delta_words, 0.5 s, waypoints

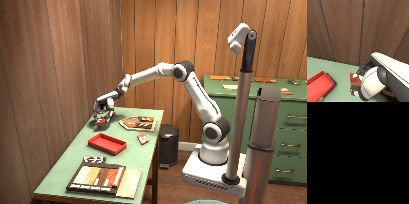R -311 800 1570, -12 85 -51, -98 -1 22, 26, tips 21 34 177, 21 100 178, 9 64 89, -15 61 80, -32 60 72. Base. Camera 874, 0 40 92, 100 -1 0

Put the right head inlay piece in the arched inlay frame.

R up 5 near 1 tipaway 0 close 15t500512497i501488498m500500500r500500500l501500500
